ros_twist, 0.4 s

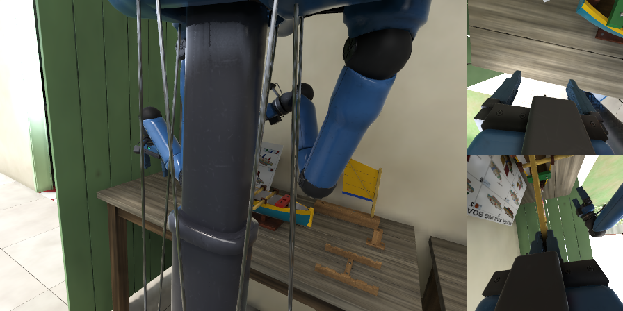R 393 198 384, 0 83 -55, -100 1 0, 11. L 203 504 173, 24 12 -96, 2 -99 -11, 94. Base. Camera -526 -271 529, 83 48 -26, 52 -85 7

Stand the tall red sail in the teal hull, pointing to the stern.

right_twist: {linear: {x: 0.001, y: -0.002, z: -0.052}, angular: {x: 0.00, y: 0.00, z: 0.02}}
right_gripper: {position: 0.000}
left_twist: {linear: {x: 0.000, y: 0.000, z: 0.000}, angular: {x: 0.00, y: 0.00, z: 0.00}}
left_gripper: {position: 0.094}
cmd_vel: {linear: {x: 0.000, y: 0.000}, angular: {z: 0.000}}
